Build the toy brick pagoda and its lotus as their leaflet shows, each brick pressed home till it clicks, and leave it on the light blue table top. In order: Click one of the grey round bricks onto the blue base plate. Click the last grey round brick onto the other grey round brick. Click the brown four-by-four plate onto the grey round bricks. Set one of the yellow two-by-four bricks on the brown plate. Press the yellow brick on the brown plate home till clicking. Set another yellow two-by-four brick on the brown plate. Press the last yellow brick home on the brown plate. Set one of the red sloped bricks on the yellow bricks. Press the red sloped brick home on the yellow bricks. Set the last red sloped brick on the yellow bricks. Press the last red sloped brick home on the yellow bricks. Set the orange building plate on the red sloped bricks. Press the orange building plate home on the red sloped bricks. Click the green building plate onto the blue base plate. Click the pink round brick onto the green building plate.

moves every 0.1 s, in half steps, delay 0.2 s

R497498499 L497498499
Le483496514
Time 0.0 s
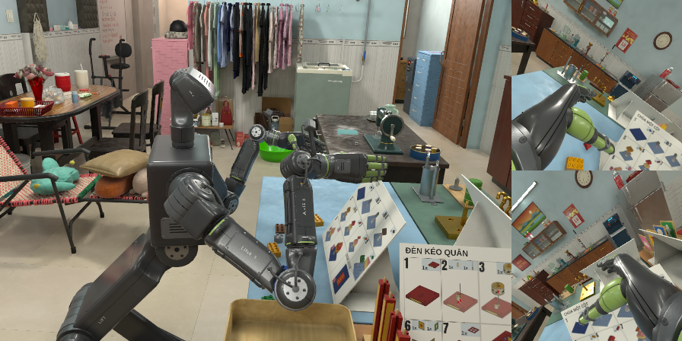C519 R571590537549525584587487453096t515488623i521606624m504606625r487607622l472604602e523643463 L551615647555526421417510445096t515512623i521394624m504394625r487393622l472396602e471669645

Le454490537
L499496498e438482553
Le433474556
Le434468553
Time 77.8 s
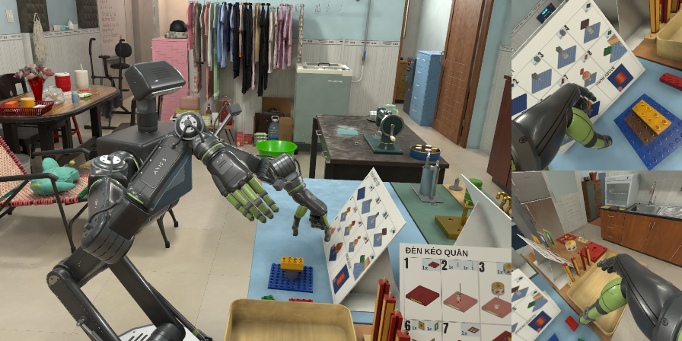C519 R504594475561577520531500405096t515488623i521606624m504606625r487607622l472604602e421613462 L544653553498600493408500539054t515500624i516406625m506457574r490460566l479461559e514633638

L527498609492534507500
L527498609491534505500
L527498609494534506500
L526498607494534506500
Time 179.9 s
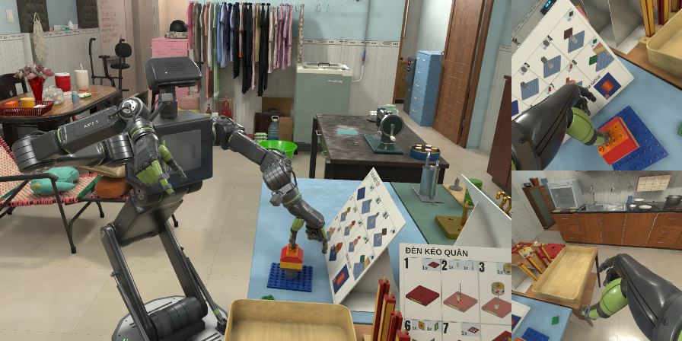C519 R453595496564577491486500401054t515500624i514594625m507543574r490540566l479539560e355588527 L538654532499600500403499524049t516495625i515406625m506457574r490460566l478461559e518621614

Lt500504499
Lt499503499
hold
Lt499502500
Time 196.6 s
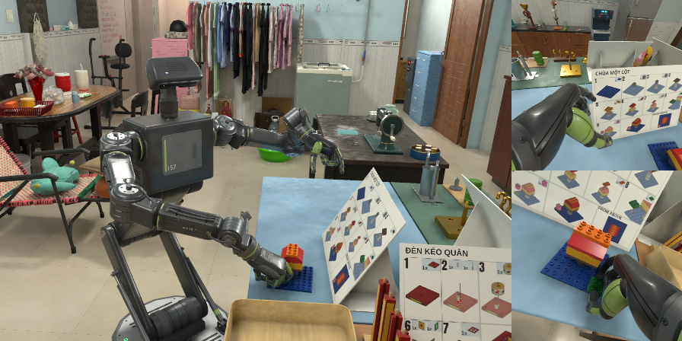C519 R515680524507596526598498482016t518525607i519567608m506545562r490543556l478542551e414620526 L561621603502577436400500496054t515500624i515406625m506457574r490460566l478461559e539626697

R495518498498500501500
R495520498
R495520498
hold
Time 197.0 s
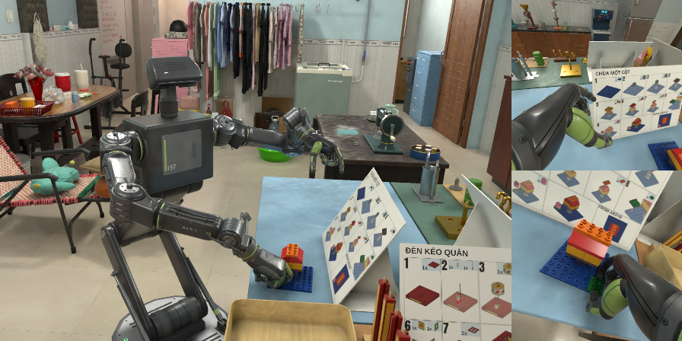C519 R515681524507597524598497482016t519525607i519567608m506545562r490543556l478542551e414620526 L560620604502577436400500496054t515500624i515406625m506457574r490460566l478461559e539626697

hold
R495514498t500507498i500492497
R496508500t500500501i500499500
R497504502503502501500t500498500i500502500
R497500502t500495501i500504500
R497498504503500501500t499492501i499509500m500499503r500499502l500499501
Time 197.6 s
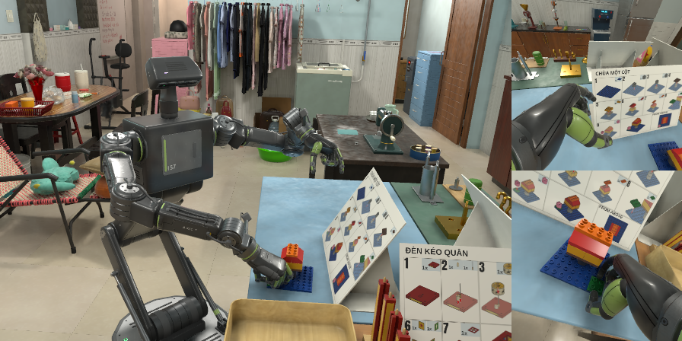C519 R515681524507597525598498482016t518525607i519567608m506545562r490543556l478542551e414620526 L561621603502577436400500496054t515500624i515406625m506457574r490460566l478460559e539626697

Rt498494500i498510501m500499506r500496504l500499503
Rt498498499i497509500r500499505l500499503
Rm500500506r500499503l501498506
Ri498504500m500500506r500501505l500500503
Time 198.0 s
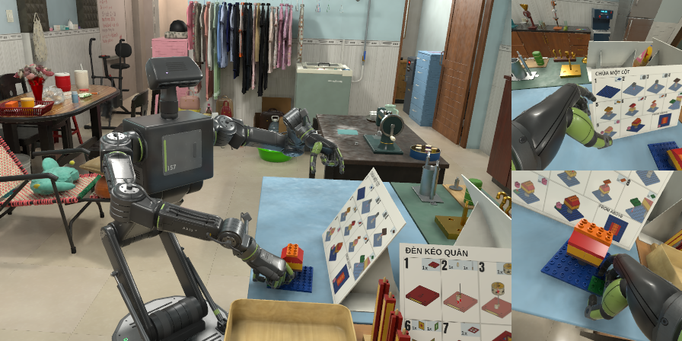C519 R514681525506596526598498482027t517518607i517576607m506544567r490541559l478541553e414620526 L561620603502577436400500496054t515500624i515406625m506457574r490460566l478461559e539626698

Ri500499500l500500503
R496492497i500497500l500500502
R486472492m500500501r500500502
R475450484i500497500
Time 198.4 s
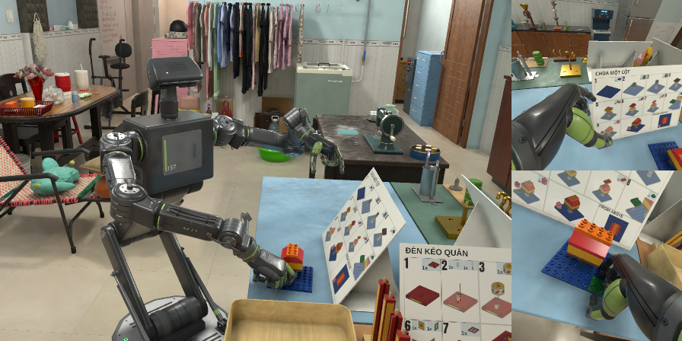C519 R515681525506596526598499482028t516518606i516578607m506544573r490541564l478540558e414620526 L561621603502577436400500496054t515500624i515406625m506457574r490460566l478460559e539626698

R475436484r500499501l501500501
R482438489i500499500r500499501
R490460494
hold
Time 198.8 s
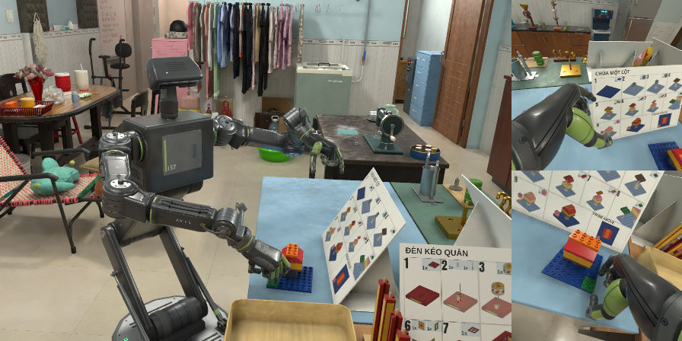C519 R510670522507596526598498482026t516519606i516575607m506544574r490541566l479539559e409615523 L560620603502577436400500496054t515500624i515406625m506457574r490460566l478460559e539626698

hold
hold
hold
hold
Rt500499501i500501502
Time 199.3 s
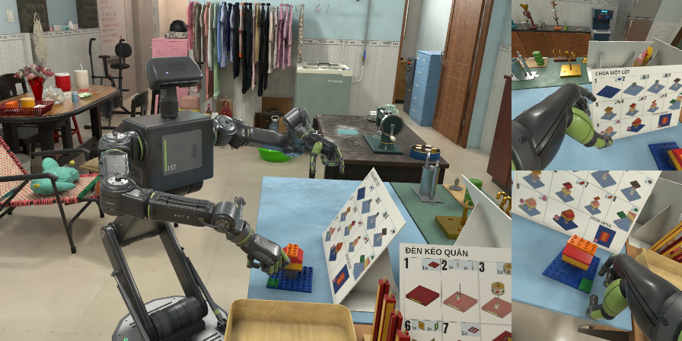C519 R510668521506596526598499482026t516519606i516575607m506544574r490540566l479540559e408614523 L561621603502577436400500496054t515500624i515406625m506457574r490460566l478460559e539626698

Rt501495508i499507510
Rt503485515i498518516
Rt499476516i499524514
Rt498476509i501518507
Rt500485502i501508501
Rt499493499i501505499
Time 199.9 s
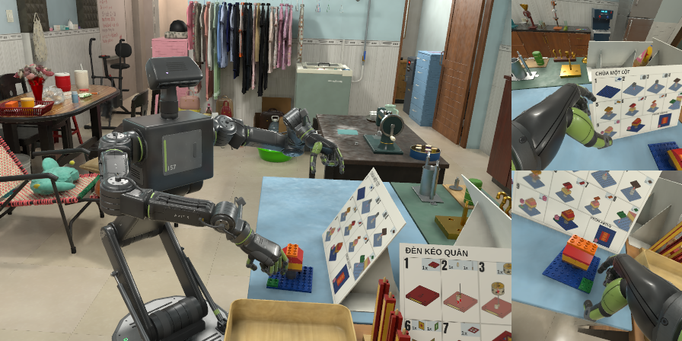C519 R510668521506596526598499482057t517499624i514599625m506544574r490540566l479540559e408614523 L561621603502577436400500496054t515500624i515406625m506457574r490460566l478461559e539626698

Rt499497499i500503499
hold
R498484501t499513501i500488501e500488500
R498458501t500511501i500488501e499472498
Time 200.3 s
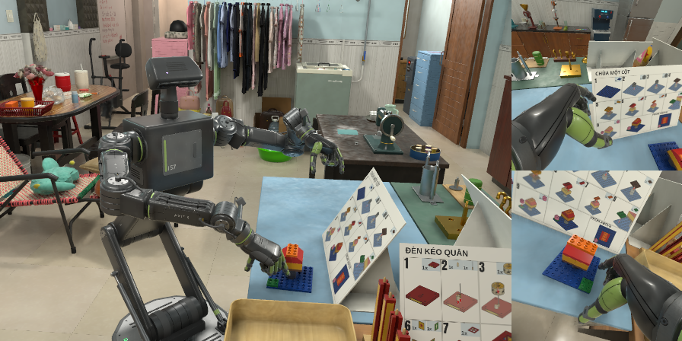C519 R510668521506596526598499482071t516488623i515604624m506544574r490540566l479540559e408614523 L561621603502577436400500496054t515500624i515406625m506457574r490460566l478461559e539626698

R493430504t500514501i500486501
R486416512t500511500i500489500
R473418526t500512500i500488500
R459434541t500503500i500498500
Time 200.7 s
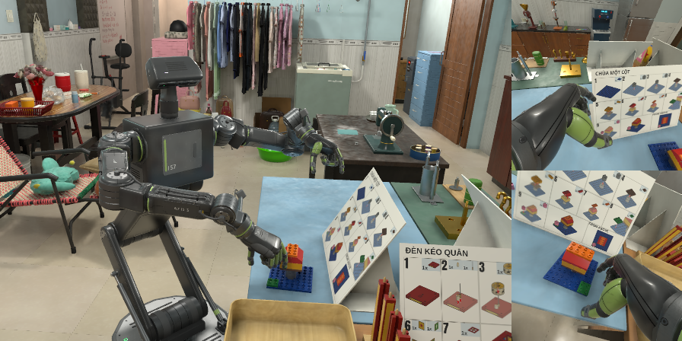C519 R510658522506596526598498482050t515502625i515590626m506544574r490540566l479540559e407607522 L561621603502577436400500496054t515500624i515406625m506457574r490460566l478460559e539625698

R450458551t500511499i500491499m500500499r500500498l500500499e454468491
R451478552t500503500i500498500m500500501r500500501l500499500e450476493
R456492548t500503500r500500501
R464496538t500505500i500494500m500499500r500500501
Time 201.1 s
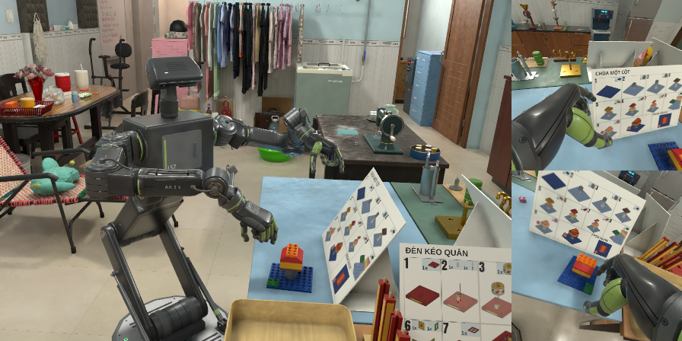C519 R501646531507596525598498481034t515513624i515580625m506544573r490540565l479540559e397600520 L561621603502577436400500496054t515500624i515406625m506457574r490460566l478460559e539626698

R475498525t499500500i499500500m500499500
R488498511i500501500
Rt500498500i500504500
hold
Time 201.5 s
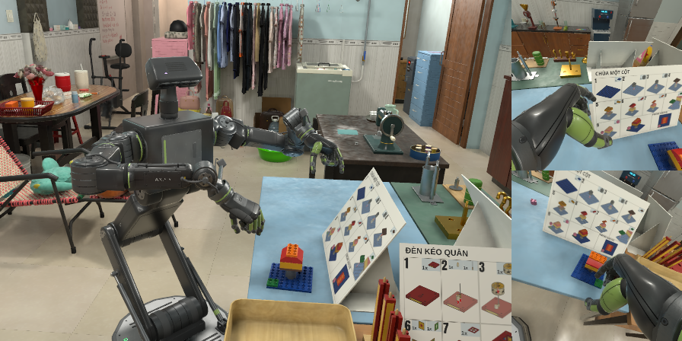C519 R495646538506596526598498481029t515516624i515577625m506543574r490540566l479539559e392599520 L561620603502577436400500496054t515500624i515406625m506457574r490460566l478460559e539626697

hold
B500500503
B500502510
B500504522
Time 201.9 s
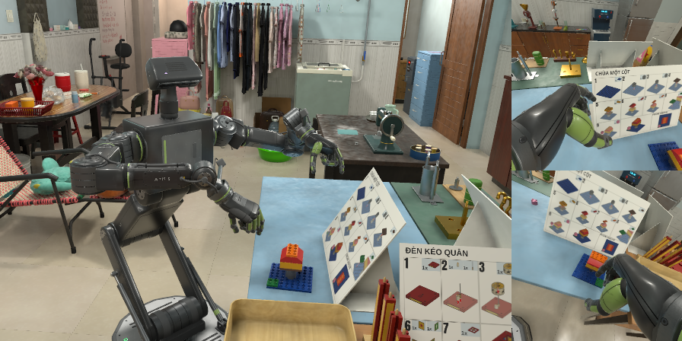C519 R495646538506596526598499482032t515514624i515580625m506543574r490540566l479539559e392599520 L561621603502577436400500496054t515500624i515406625m506457574r490460566l478460559e539626698

B500506534
B500508544
B500510553
B500511562
